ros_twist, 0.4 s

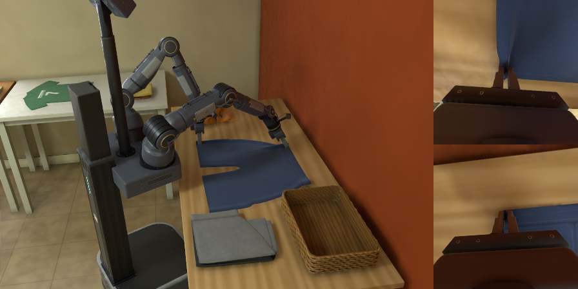R 756 -214 19, 46 -21 -86, -43 -90 -1, 8. L 409 82 14, 0 0 -100, -44 -90 0, 8. Base. Camera -543 -1582 1111, 46 73 -50, 84 -55 -3

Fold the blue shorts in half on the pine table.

right_twist: {linear: {x: -0.004, y: -0.009, z: 0.000}, angular: {x: -0.01, y: 0.01, z: 0.00}}
right_gripper: {position: 0.003}
left_twist: {linear: {x: -0.004, y: -0.008, z: 0.000}, angular: {x: 0.00, y: 0.00, z: 0.00}}
left_gripper: {position: 0.008}
cmd_vel: {linear: {x: 0.000, y: 0.000}, angular: {z: 0.000}}
